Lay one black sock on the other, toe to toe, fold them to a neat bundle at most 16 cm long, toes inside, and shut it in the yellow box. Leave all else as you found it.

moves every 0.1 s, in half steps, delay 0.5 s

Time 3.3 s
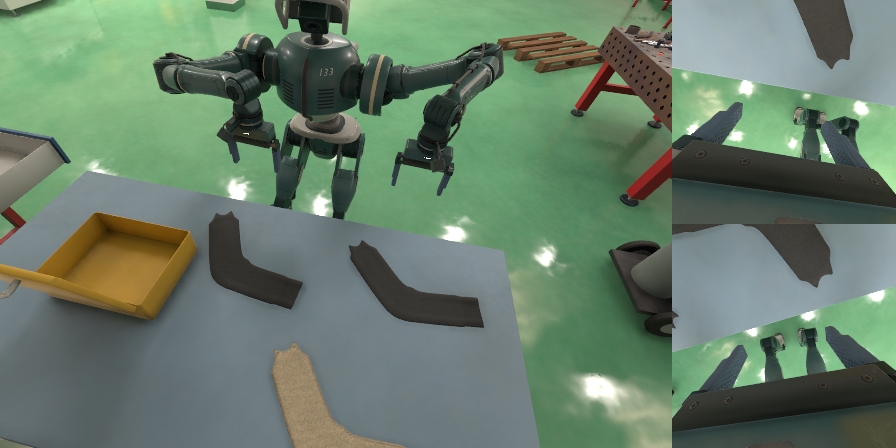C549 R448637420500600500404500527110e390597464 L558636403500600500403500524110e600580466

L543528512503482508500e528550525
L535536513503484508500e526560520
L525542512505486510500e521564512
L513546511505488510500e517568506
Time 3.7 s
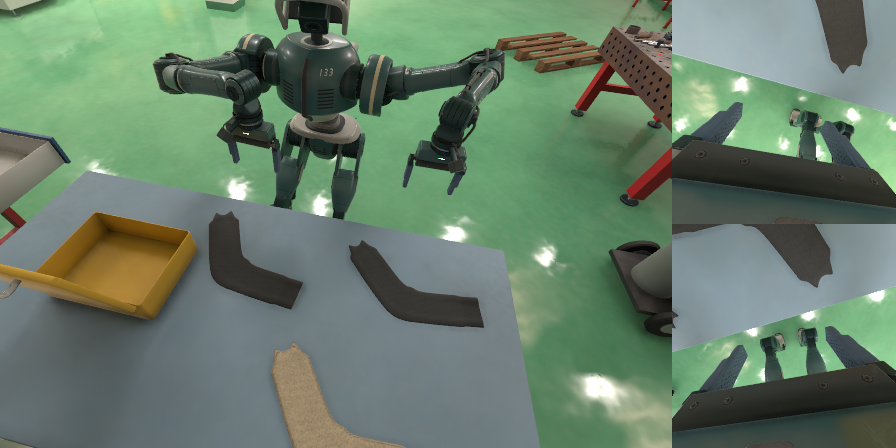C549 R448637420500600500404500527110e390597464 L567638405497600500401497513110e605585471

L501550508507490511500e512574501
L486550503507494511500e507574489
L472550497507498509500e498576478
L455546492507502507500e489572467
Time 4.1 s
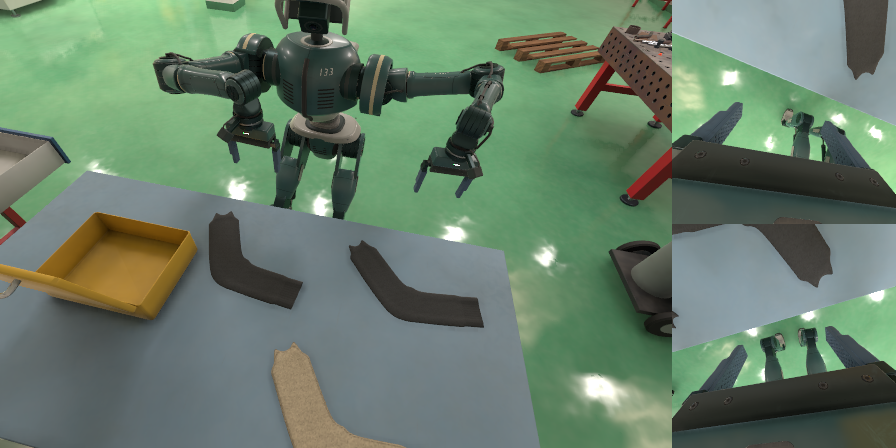C549 R448637420500600500404500527110e390597464 L575645408490600501400490501110e611598475

L443540489505506506500e482566461
L434532484504510504500e476556454
L428524483502514500500e467546443
L424514479500516498500e462536441
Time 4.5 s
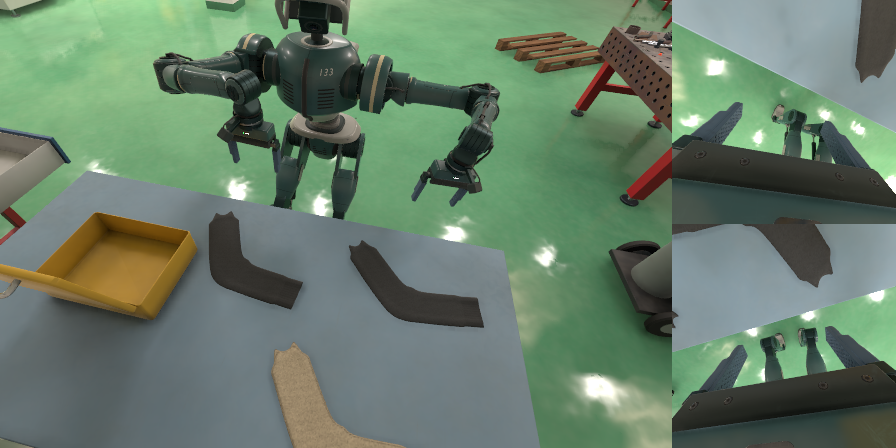C549 R448637420500600500404500527110e390597464 L572655408482598505402483496110e612613474

L422506479498516496500e458526440
L424500479497516494500e456516440
L428492481495516490500e454508442
L434488482493516491500e457500448
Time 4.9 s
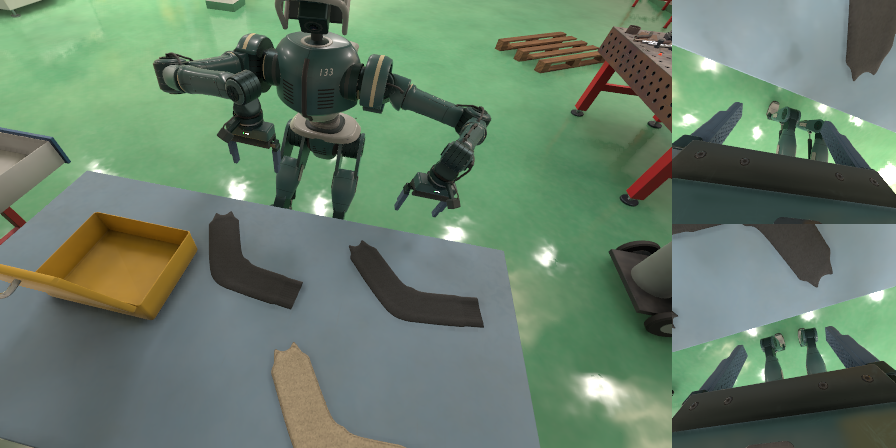C549 R448637420500600500404500527110e390597464 L559663405480598509402480501110e607625464

L438484486491516489500e457494452
L447482487491514489500e462486457
L453480488491512489500e464486463
L463482489493510491500e471482471
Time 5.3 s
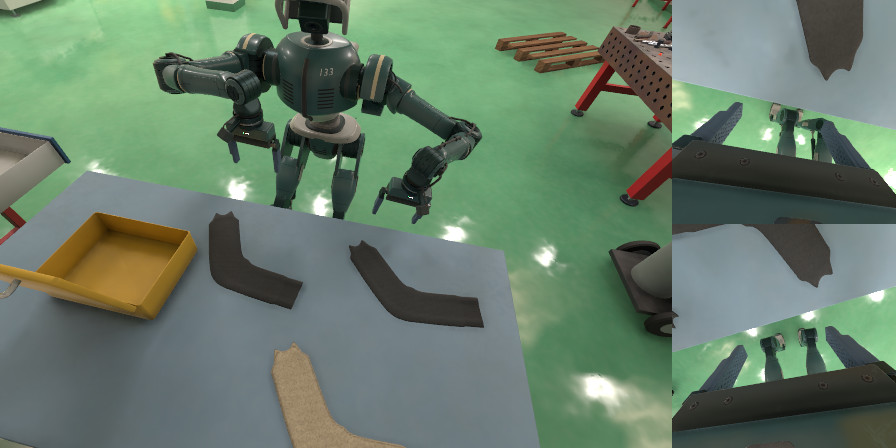C549 R448637420500600500404500527110e390597464 L543663401486599509402485513110e597629451

L471486493493508493500e478484478
L479488494495506494500e482488484
L486492495496504496500
L492496497498502498500
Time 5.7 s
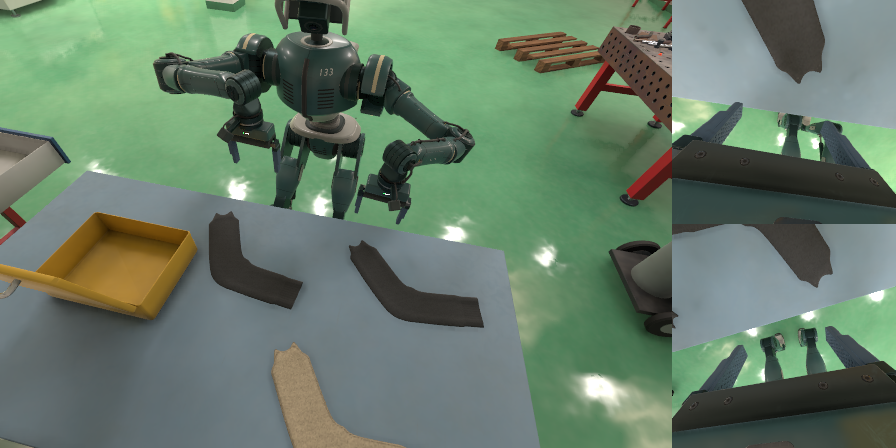C549 R448637420500600500404500527110e390597464 L532659398495600504403495524110e589627442

hold
hold
hold
B507503500
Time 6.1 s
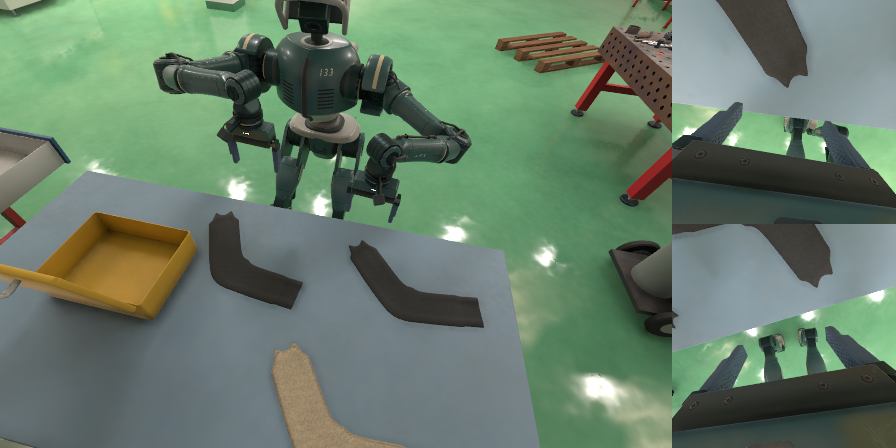C549 R448637420500600500404500527110e390597464 L527657396500600500404500529110e585624438

B519509499
B533516497
B544522496
B551525496
L500500500 B553526496
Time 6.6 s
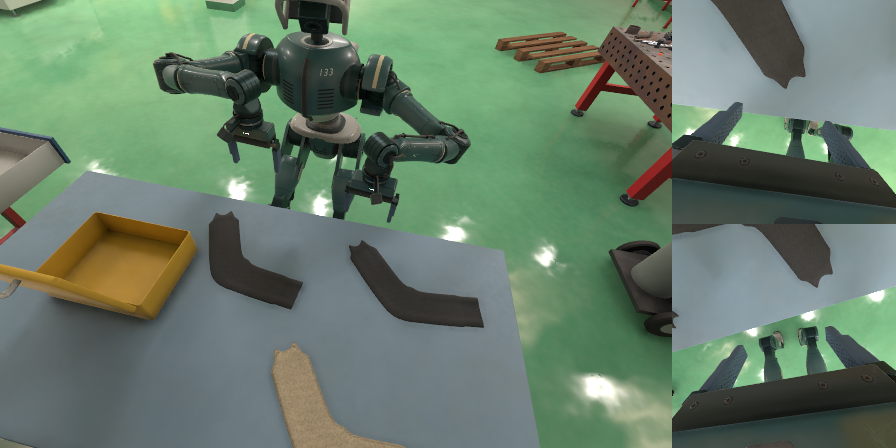C549 R448637420500600500404500527110e390597464 L527657396500600500404500529110e585624437

B550524497
B542520497
B531514498
B516508499
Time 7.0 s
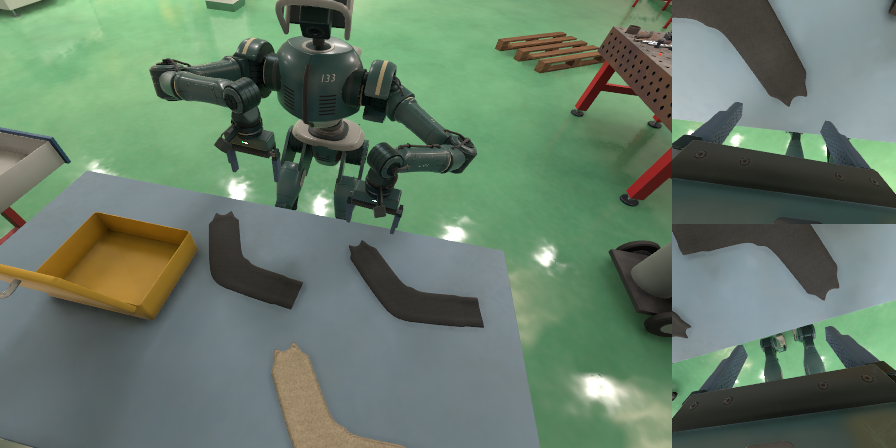C549 R450637404500600500404500528110e393597446 L529657380500600500405500530110e587624418

hold
hold
hold
hold
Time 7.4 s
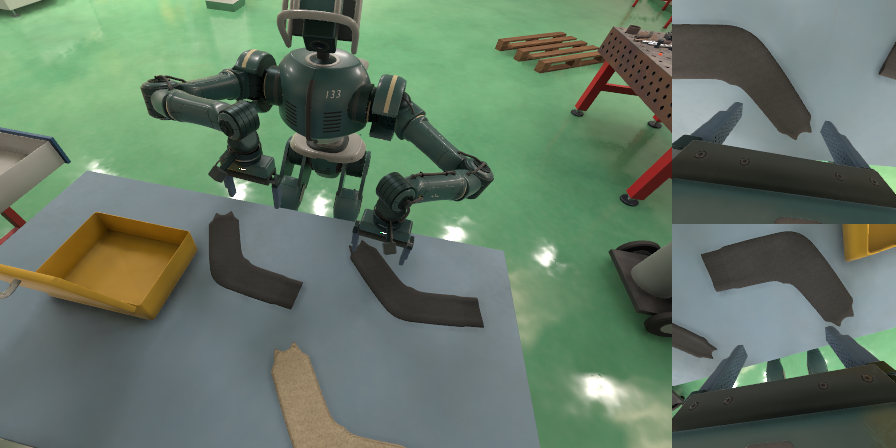C549 R453637381500600500404499529110e395597427 L531657356500600501405500531110e590624397

hold
hold
E497500
E479499
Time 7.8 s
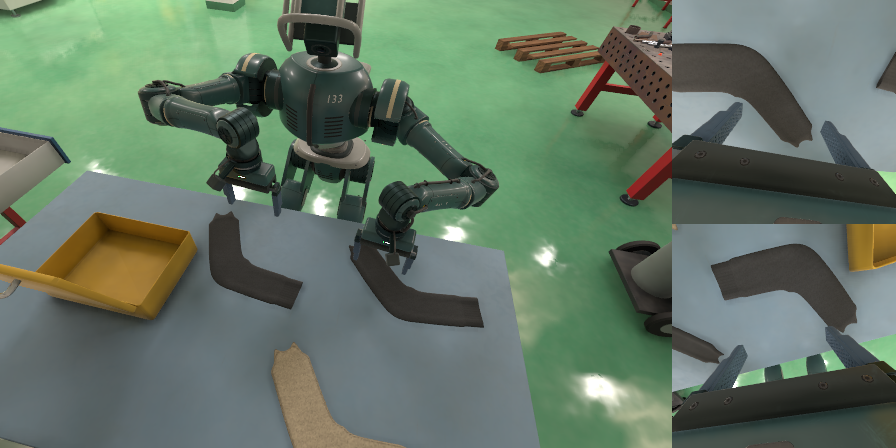C549 R453637381500600500404500529110e396597426 L531656356500600500405500531110e590624396

E449499
E417498
E397498
E397497
E418498
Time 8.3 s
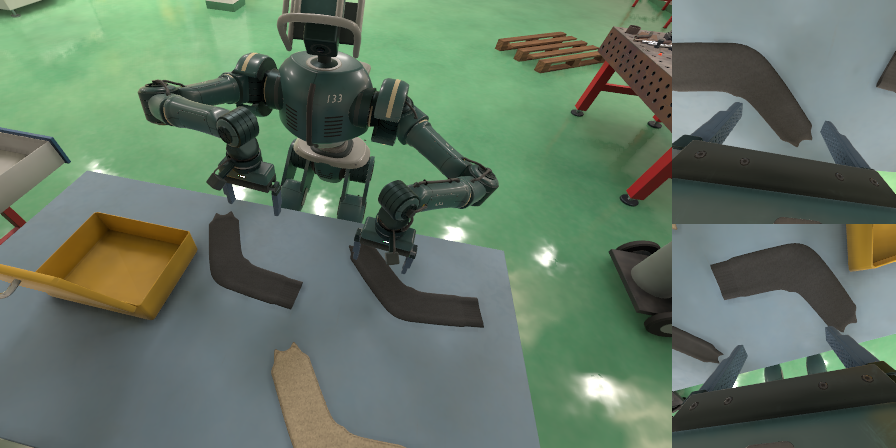C549 R453637381500600500404500529110e396597426 L531657356500600500405500531110e590624396

hold
hold
hold
hold
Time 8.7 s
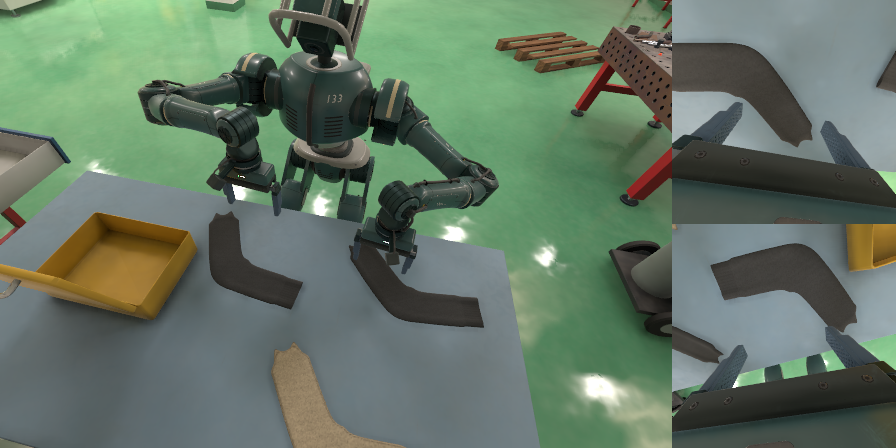C549 R453637381500600500404500529110e396597426 L531657356500600500405500531110e590624396

hold
hold
hold
R484506515500512500500 L473500496e484486487
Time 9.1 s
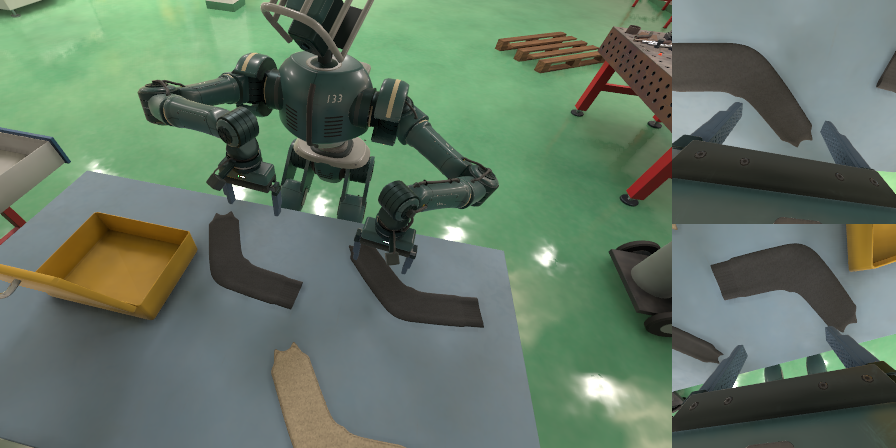C549 R453637381500600500404500529110e396597426 L531657356500600500405500531110e590624396

R465514530500526500492 L447500491501502502492e467478475
R453522540499534498500 L429500488e451486467
R453526540499536498486 L428504486498502501486e447490468
R456528541499538498500 L430506486e446492471
R454530539500538500490 L433506487500502503488e446494474
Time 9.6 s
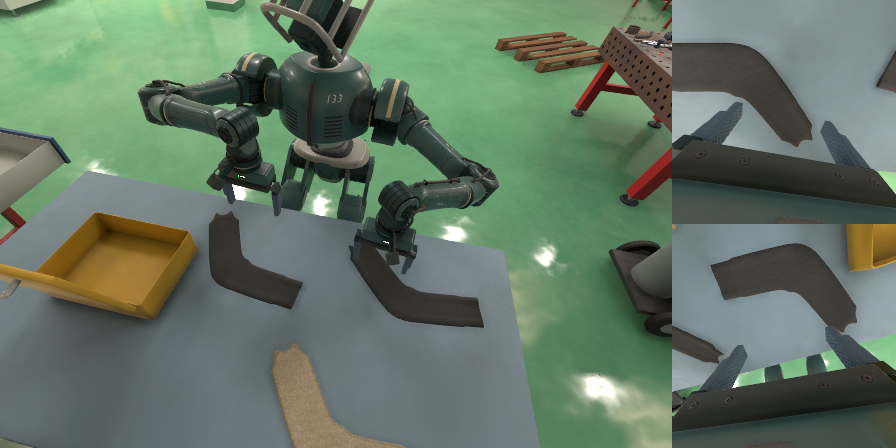C549 R452637382499600500405499531110e395597427 L530657355500600500405500531110e589624395

R456532538502538499500 L433506487
R457534536500538497490 L436508487501502502489
R460536537499538498500 L440510489
R462538536500538500489 L441512491500502503489
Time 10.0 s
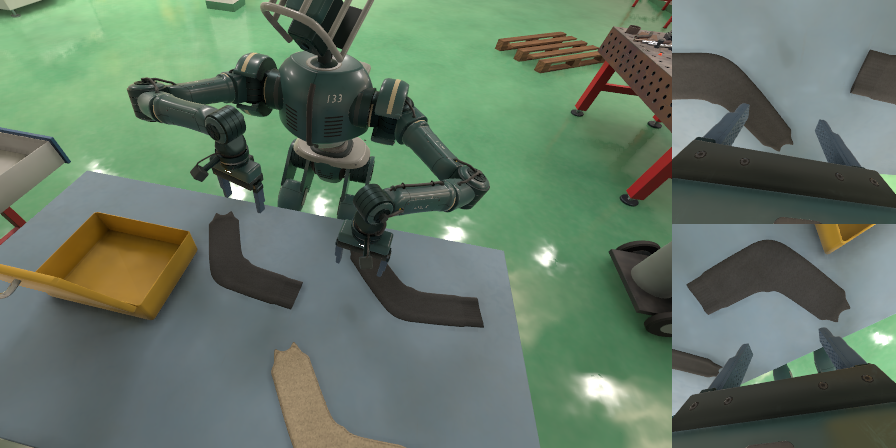C549 R443642390500600499416501555092e383600435 L515657353500600500405500532092e579621388

R464540531500536500500 L443514489
R464540531500536500489 L446516490500502503488
R465542530499538498500 L448516490
R467542529499536498490 L448516490500502500489
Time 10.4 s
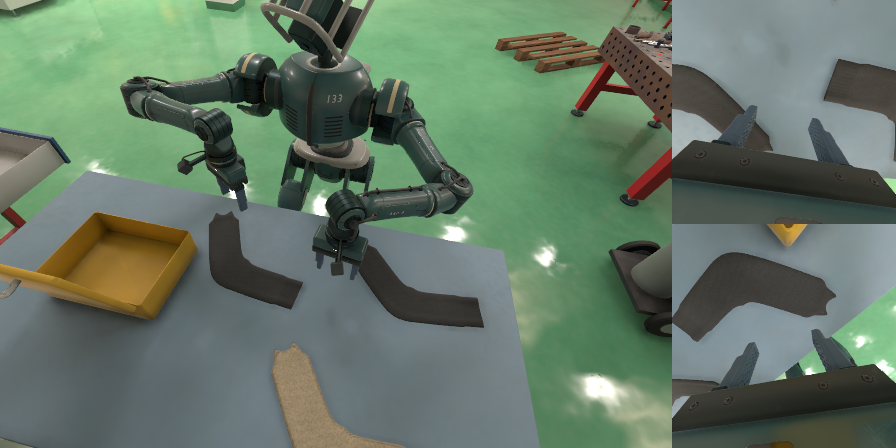C549 R434649398501600498435502576074e374604444 L502659350499600501406499533072e567621384

R467548529500530500500 L448522490
R467550526500520500495 L451530490500500503494
R472552525500510500500 L458540492
R476548522500504500500 L467544493
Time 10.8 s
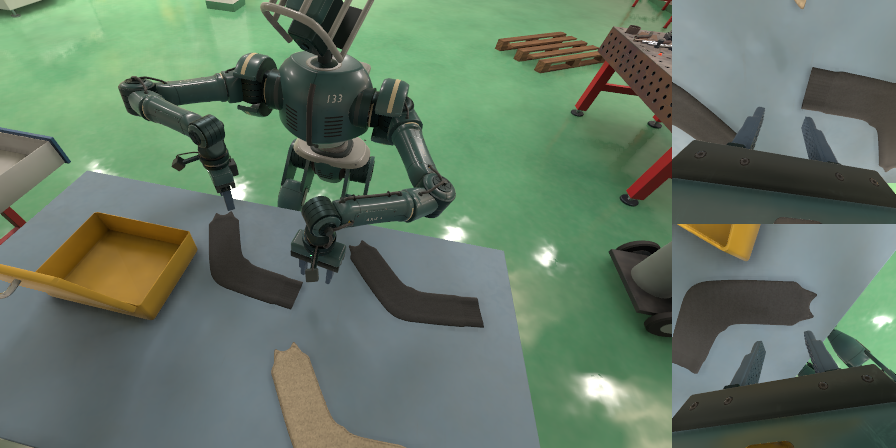C549 R426659405501600497461503592050e368608453 L489662347497600501406497535047e557622382

R486530511 L479530496
hold
R500500500
hold
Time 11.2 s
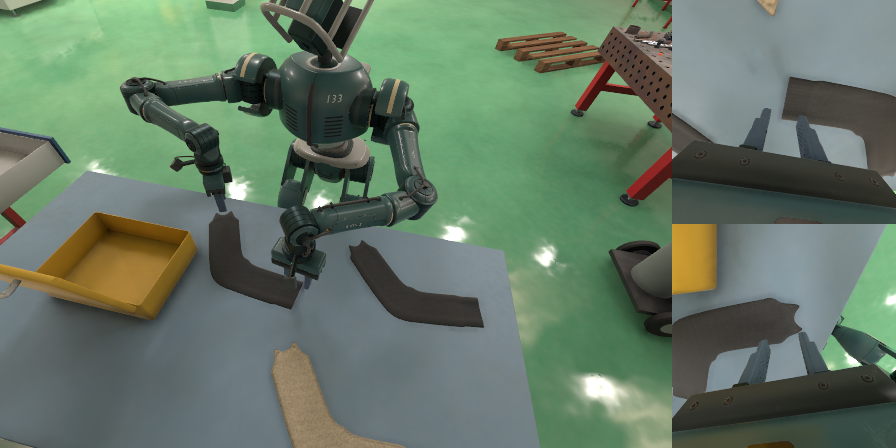C549 R420668410501600497472503596041e363613462 L480668346497600501406496535037e547624381

hold
hold
R501520502 L503520500
R501540504 L504540499
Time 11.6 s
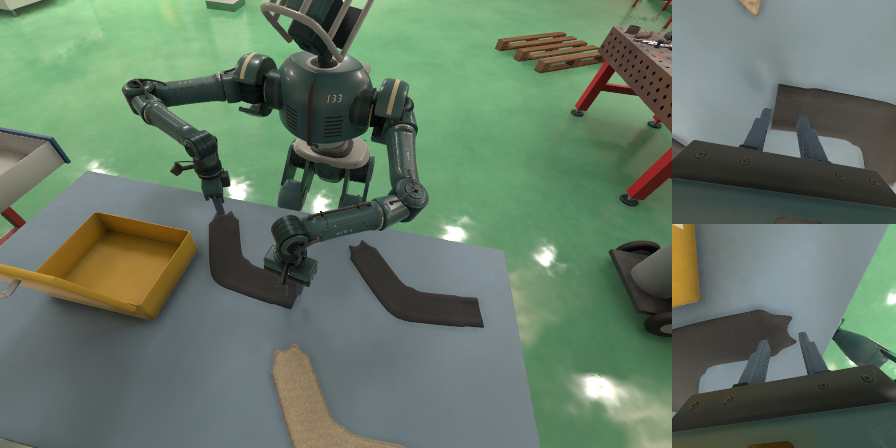C549 R418672412501600497473503596041e362615464 L478672345496600501406496535037e544626381

R501544504e500508500 L504544499
R498534501e502506499 L502534499
R499526498 L500528500
R500524500 L499524498
R500516497 L496514501
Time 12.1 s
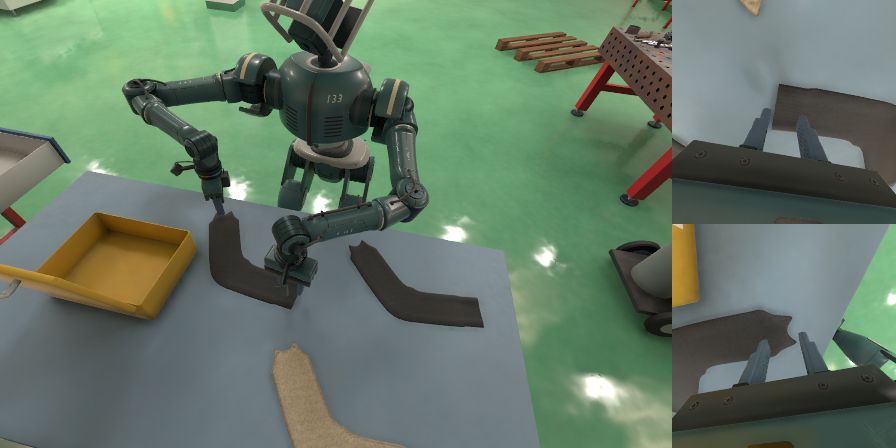C549 R418675412501600497473503596041e362617465 L478675345496600501406496535037e545628382

R501516494502500499490 L494516502502500499491
R503516490 L490516503
R503518488500500500479 L488516504502500499485
R503518488 L492516503
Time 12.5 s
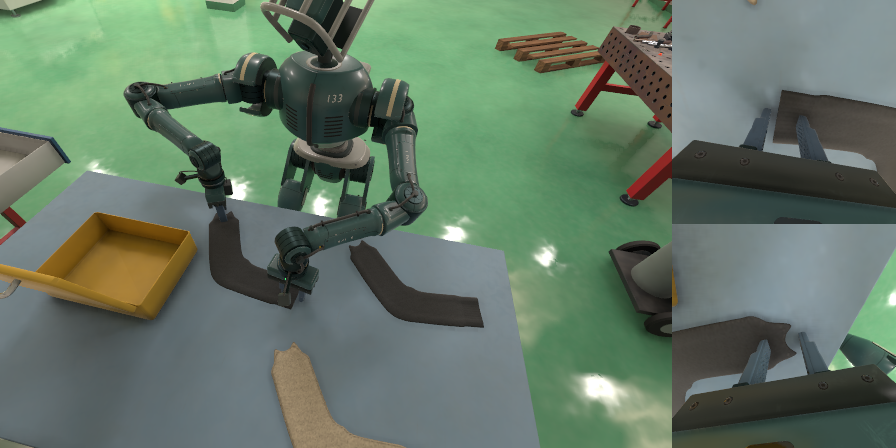C549 R418681412501600496473504596040e362618464 L478681345496600501406496535037e545630382

R501518492503500500490 L494516502502500499490
R502518493504500499490 L492516503
R501518494504500499493 L496516501500500497495
R499518496503500500495 L494516502500500497495
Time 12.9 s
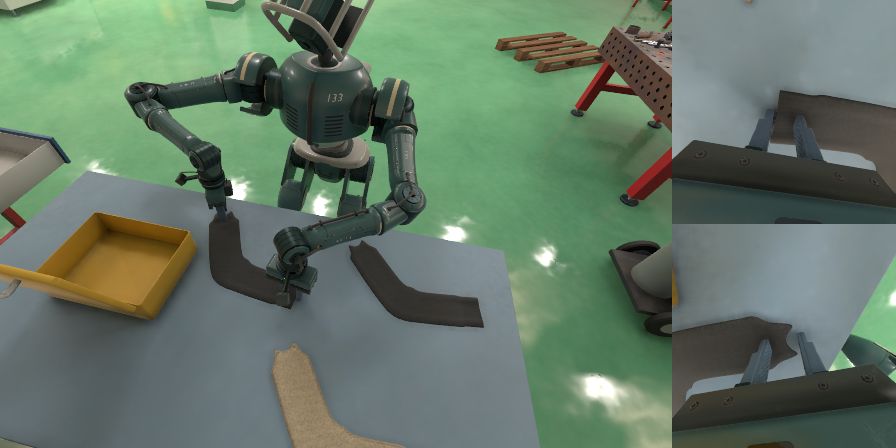C549 R419681411501600496473504596028e363618463 L477681345496600501406496535023e543631382

R499518498 L497516502e497498500
R498516501 L498514501
hold
hold
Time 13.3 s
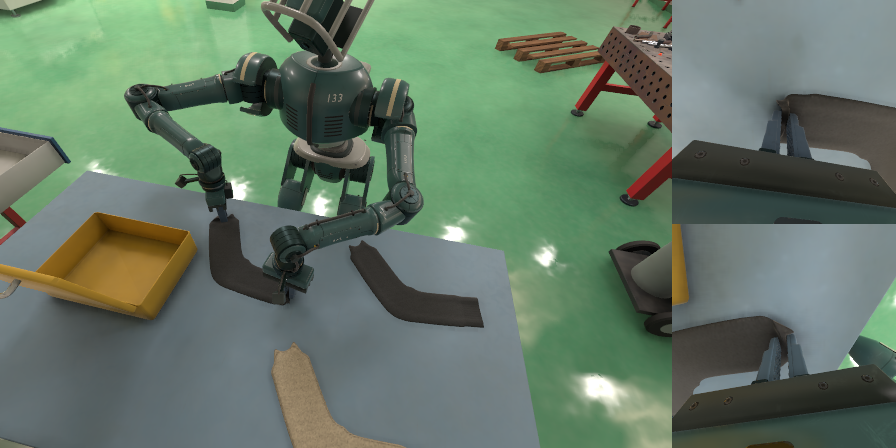C549 R419681409501600495473505596006e364618461 L475681346495600501407495535007e542631382

R492492496506500501500 L490490497500500497490
R487466490508500501500 L484464492499500496500
R485438484506500501500 L480438488499500496500
R484422487504500502500 L481424489499500496500
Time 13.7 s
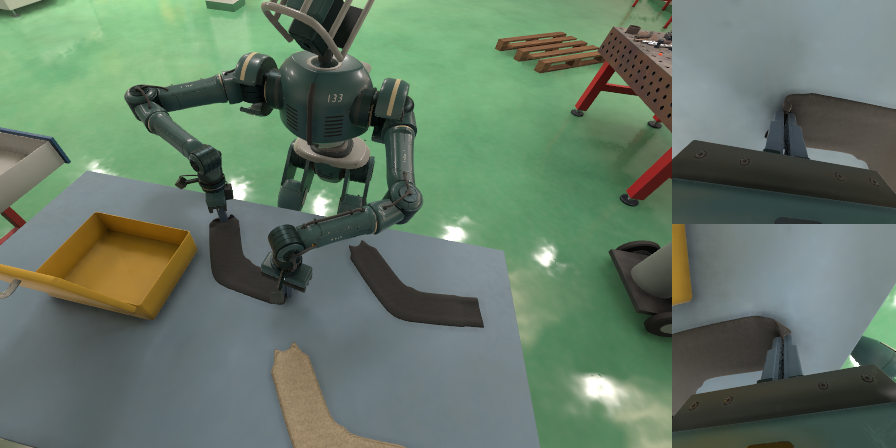C549 R419681408501600495472505596003e364618461 L475681346496600501406496535004e542630382

R482410484 L482412487
R481404482 L480404485
R483410485e505458496 L483410485
R487428490 L488428489
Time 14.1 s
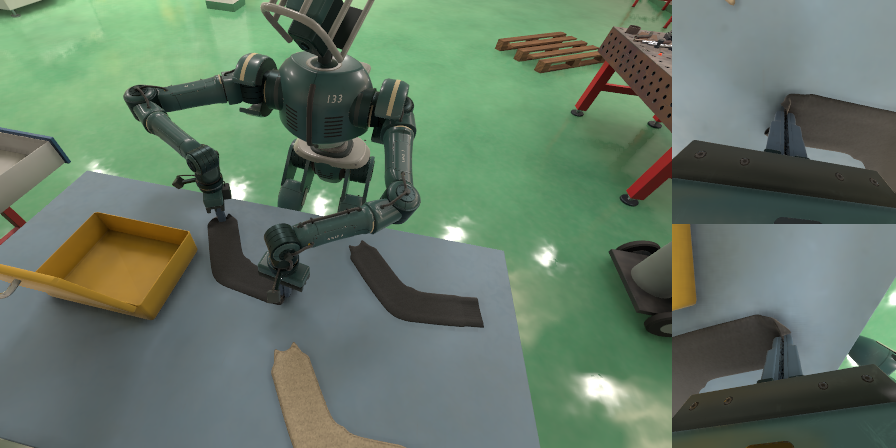C549 R418677407501600499473501596002e364616460 L472676345498600500406498535003e538626382

R493460495 L494460492
R498486497 L498486497
hold
hold
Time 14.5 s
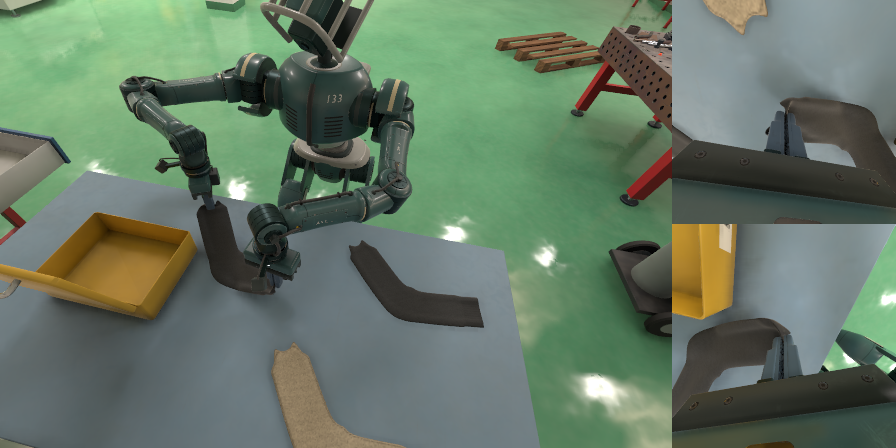C549 R414655403500600500473500596002e365608459 L468655342500600500406500535003e530615382

hold
hold
R501502502
L500502500
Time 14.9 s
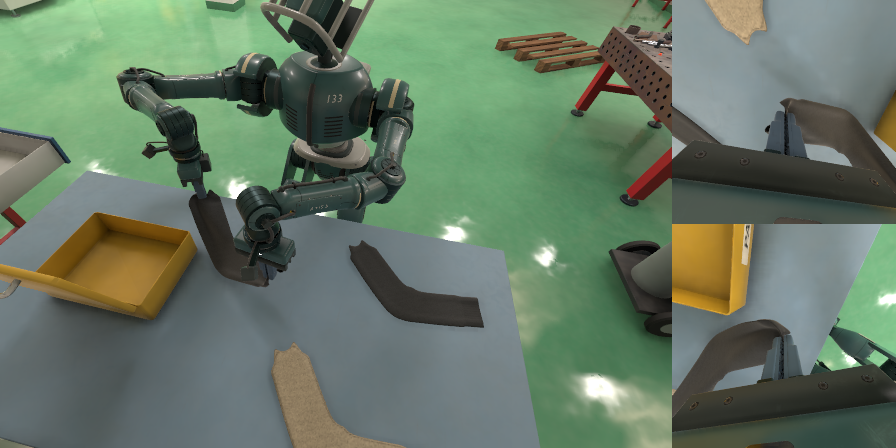C549 R412650402500600500473500596002e365605459 L467650341500600500406500535003e528612382

R500502500
L500502500
hold
hold
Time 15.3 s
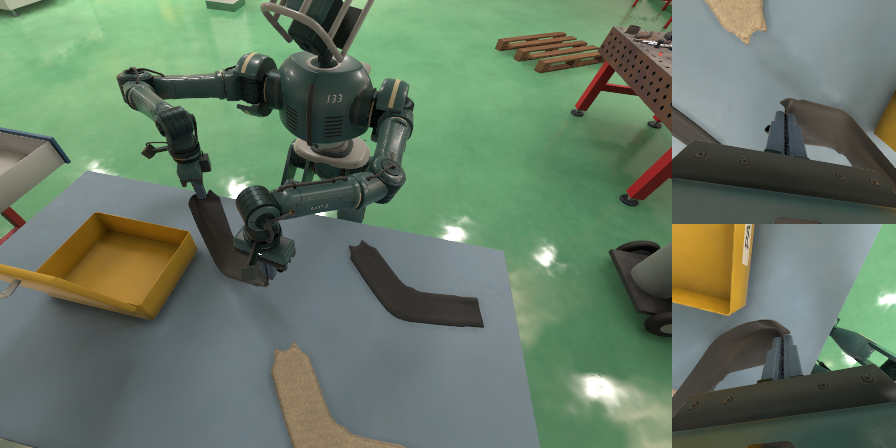C549 R413650402500600500473500596002e365605459 L467650341500600500406500535003e528612382

hold
hold
hold
hold
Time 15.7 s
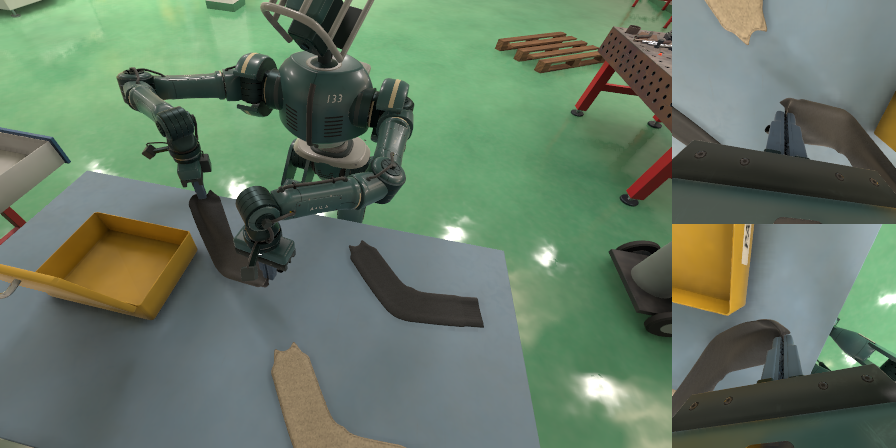C549 R413650402500600500473500596002e365606459 L467650341500600500406500535003e528612382

B501502504
B504508511
B508515521
B511522531
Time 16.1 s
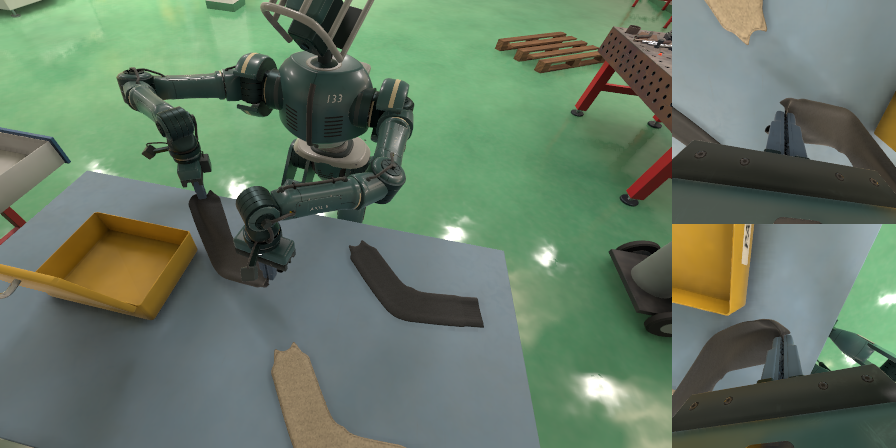C549 R413650402500600500473500596002e365606459 L467650341500600500406500535003e528612382

B514528539
B516532544
B517535548
B517536550
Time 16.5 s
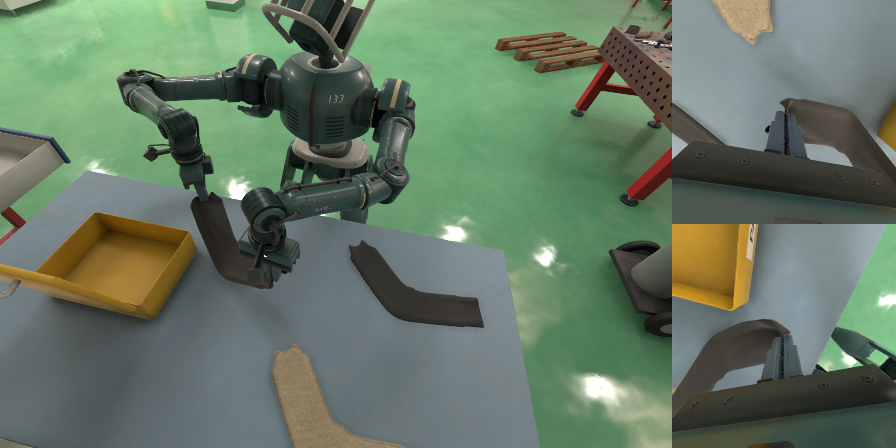C549 R417650397500600500470500595002e368606453 L474650338500600500405500532003e533612381

B517536550
B516534548
B515531543
B513526537
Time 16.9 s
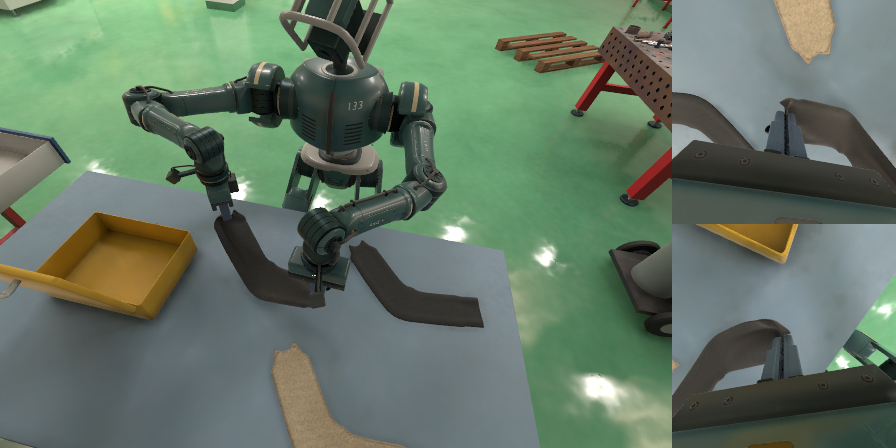C549 R443651376500600500456500590002e384606428 L508650326500600500402500518003e557612377

B511520529
B507514520
B503507510
hold
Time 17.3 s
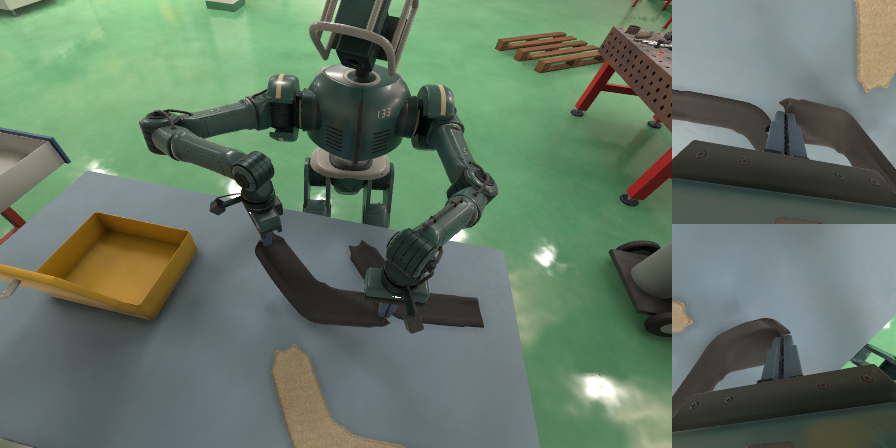C549 R468650362500600500446500584002e405606403 L538650320500600500400500506003e583612377

hold
hold
hold
hold
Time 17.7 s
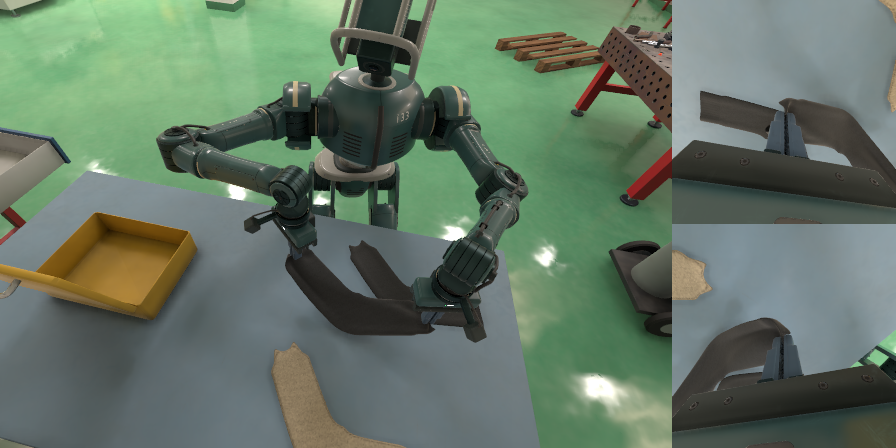C549 R481650356500600500441500580002e416606392 L554651318499600500400499500003e596612378

R532500502500502500500 L528500495500502500500
R569500505500504500500 L558500490500504500500
R598502510500506500500 L585502489500506500500
R605502520500508500500 L593504495500508500500
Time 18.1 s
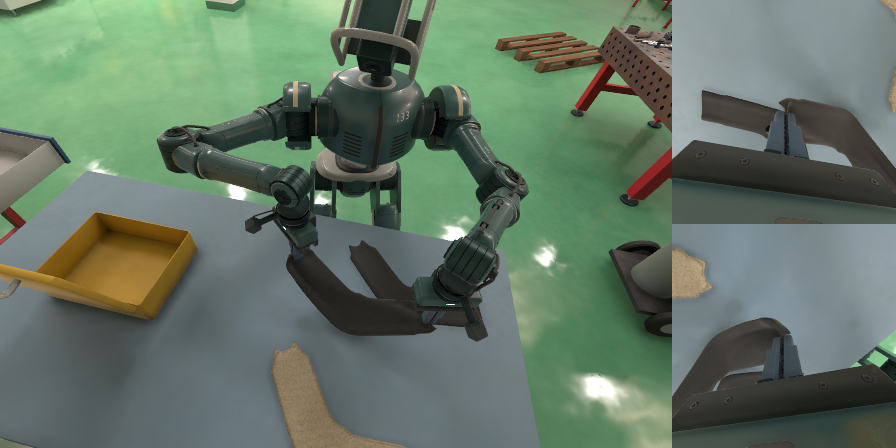C549 R481650356500600500441500581002e416606393 L553650318500600500400500500003e595612378

R607504532500510500500 L595506509500510500500
R602508542500510500500e579486458 L592510523500510500500
R585522554500508500500 L578522538500508500500
R566534561500506500500 L560532548500506500500e580526539
